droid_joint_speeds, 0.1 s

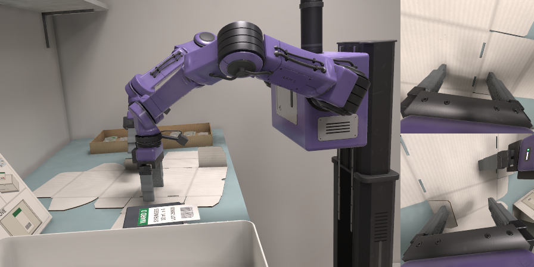R joints 119 26 50 86 -27 -53 61, 574 -50 76, 10 45 -89, 19 87 46, 94. L joints 118 22 47 91 -41 -72 58, 530 115 15, 0 0 -100, 24 97 0, 94. Torso joints 692. Base. Camera 484 1152 391, -8 -97 -22, -99 10 -7

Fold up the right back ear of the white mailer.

[-0.14, -0.17, -0.01, -0.10, -0.18, 0.07, 0.15, 0.00, 0.01, 0.01, 0.00, 0.00, 0.01, -0.01, 0.00, 0.00, -0.004, 0.000, 0.000, 0.00]
